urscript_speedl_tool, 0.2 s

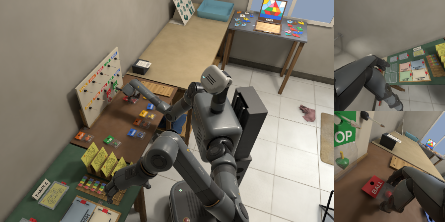R -248 1296 1396, -16 98 8, 43 0 90, 54, tips 17 9 124, 27 80 125, 6 79 124, -15 77 121. L -110 743 379, 0 100 0, 99 0 15, 96, tips 17 13 122, 29 -106 123, 6 -107 125, -18 -107 121. Base. Camera 2098, 1 71 70, 100 -1 0

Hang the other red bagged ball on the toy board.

speedl(in_tool([0.005, -0.002, -0.055, 0.00, 0.00, 0.00]), a=5) # right
rq_move(152) # right
set_thumb([0.000, 0.000, 0.000]) # right
set_index([0.000, -0.003, -0.005]) # right
set_middle([0.000, -0.008, -0.004]) # right
set_ring([0.000, 0.000, 0.000]) # right
speedl(in_tool([0.000, 0.000, 0.000, 0.00, 0.00, 0.00]), a=5) # left
rq_move(0) # left
set_thumb([0.000, 0.000, 0.000]) # left
set_index([0.000, 0.000, 0.000]) # left
set_middle([0.000, 0.000, 0.000]) # left
set_ring([0.000, 0.000, 0.000]) # left
set_base([0.000, 0.000, 0.00])
